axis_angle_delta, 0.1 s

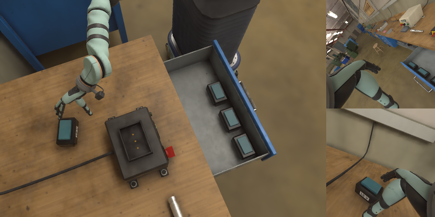R 477 -780 960, 41 -20 -89, -21 -97 12, 81, tips 13 -11 103, 18 89 104, 3 90 105. L 464 -42 1267, 0 0 -100, -100 0 0, 81, tips 13 10 103, 18 -89 104, 3 -90 105. Camera 887 -605 1867, -33 11 -94, 36 93 -1

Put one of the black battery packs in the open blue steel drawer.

right position: -0.8 -2.6 0.0; rotation: -0.66 -0.21 -0.72 7.0; thumb: 0.0 0.0 0.0; index: 0.0 0.0 0.0; middle: 0.0 0.0 0.0
left position: 0.0 0.0 0.0
